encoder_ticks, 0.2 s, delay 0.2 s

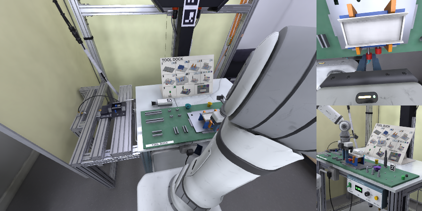R joints 46 -4 134 0 50 -46, 281 -228 68, 0 0 -100, 0 -100 0, 16. Torso joints 387. Camera 5 137 562, 71 -12 -69, -16 -99 0
2571,2000,3572,2048,2618,1524,16,387

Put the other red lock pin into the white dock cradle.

2571,2000,3572,2048,2618,1519,31,387
